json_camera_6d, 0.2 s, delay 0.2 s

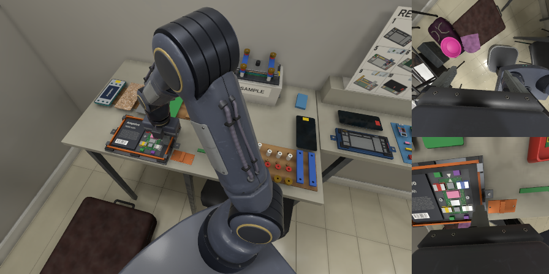R -144 14 738, 0 57 82, 97 21 -14, 0. L -507 228 218, 0 57 82, 81 -49 33, 110. Base. Head -36 56. Camera 674, 0 -56 -83
{"right": {"position": [-0.144, 0.014, 0.738], "rotation": [0.247, -0.798, 0.549, 0.969, 0.207, -0.136], "gripper": 0.000}, "left": {"position": [-0.507, 0.228, 0.218], "rotation": [-0.590, -0.666, 0.457, 0.808, -0.487, 0.333], "gripper": 0.110}, "base": [0.000, 0.000, 0.000], "head": [-0.631, 0.970]}

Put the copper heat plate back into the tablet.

{"right": {"position": [-0.127, 0.023, 0.733], "rotation": [0.260, -0.796, 0.547, 0.966, 0.216, -0.143], "gripper": 0.020}, "left": {"position": [-0.507, 0.228, 0.218], "rotation": [-0.590, -0.666, 0.457, 0.808, -0.487, 0.333], "gripper": 0.110}, "base": [0.000, 0.000, 0.000], "head": [-0.631, 0.970]}
